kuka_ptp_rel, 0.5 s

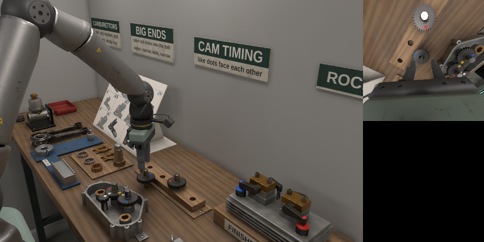R joints -28 27 -15 110 9 45 58, 500 131 100, -1 0 -100, -76 -64 1, 40. Torso joints 542. Camera 53 -646 597, 56 74 -38, 79 -61 -1

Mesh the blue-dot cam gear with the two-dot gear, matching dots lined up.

PTP_REL {A1 -0.16, A2 1.11, A3 0.18, A4 -1.32, A5 0.19, A6 0.25, A7 0.35}
